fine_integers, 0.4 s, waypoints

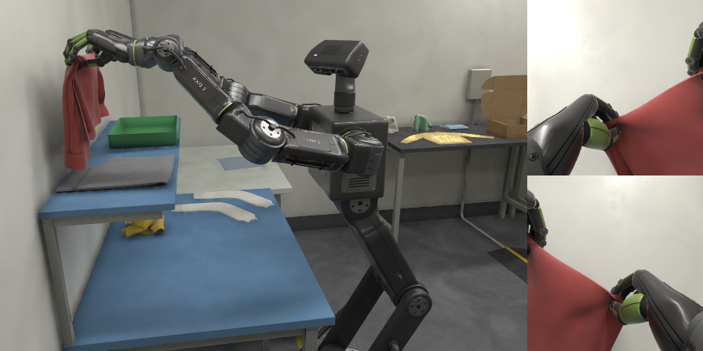R 747 -18 1484, 82 14 -55, 56 2 83, 0, tips 17 48 121, 23 60 126, 5 57 125, -13 52 122, -28 54 109. L 748 179 1489, 82 -16 -55, -55 3 -84, 2, tips 16 -45 122, 22 -63 127, 2 -62 126, -13 -55 122, -27 -55 109. Base. Camera 486 1350 1574, -14 -94 -31, -99 16 -1
74682,-1814,148438,15772,17422,9896,0,1698,4792,12072,2321,6016,12571,451,5694,12515,-1277,5165,12207,-2788,5374,10905,74824,17936,148906,-15571,17531,-10081,247,1554,-4490,12155,2227,-6313,12655,185,-6161,12594,-1320,-5530,12192,-2730,-5485,10940,0,0,0

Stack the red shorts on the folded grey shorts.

79199,-1891,146205,15572,17208,10054,0,2113,7778,10165,1947,3495,11433,492,4496,11891,-1278,5160,12208,-2781,5371,10906,79319,18060,146675,-15437,17256,-10308,0,2156,-7831,10027,1961,-3513,11434,443,-4728,11929,-1290,-5354,12124,-2724,-5473,10940,13,7,1
